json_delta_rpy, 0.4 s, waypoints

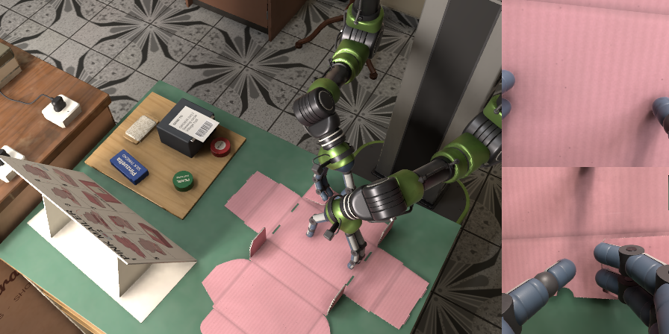R 445 -38 854, 32 23 -92, 4 -97 -23, 14, tips 0 -16 145, 12 15 147, -12 15 147. L 546 31 819, 27 2 -96, 1 -100 -2, 109, tips 0 62 145, 12 -62 147, -12 -66 145. Base. Camera 1061 255 1989, -41 -37 -83, -63 78 -4

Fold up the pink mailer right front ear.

{"right": {"position": {"x": 1.5, "y": -40.6, "z": 44.4}, "rotation": {"roll": 13.2, "pitch": 1.3, "yaw": 2.5}, "thumb": {"thumb_x": 0.0, "thumb_y": 0.4, "thumb_z": 0.0}, "index": {"index_x": 0.0, "index_y": 0.1, "index_z": 0.0}, "middle": {"middle_x": 0.0, "middle_y": -0.3, "middle_z": -1.0}}, "left": {"position": {"x": -2.7, "y": 2.3, "z": -18.7}, "rotation": {"roll": 0.3, "pitch": 0.7, "yaw": -0.3}, "grip": 0.85, "thumb": {"thumb_x": 0.0, "thumb_y": -0.3, "thumb_z": 1.2}, "index": {"index_x": 0.0, "index_y": 0.1, "index_z": 0.1}, "middle": {"middle_x": 0.0, "middle_y": 3.7, "middle_z": 2.0}}, "base": {"forward": 0.0, "left": -0.2, "turn_left": 0.0}}
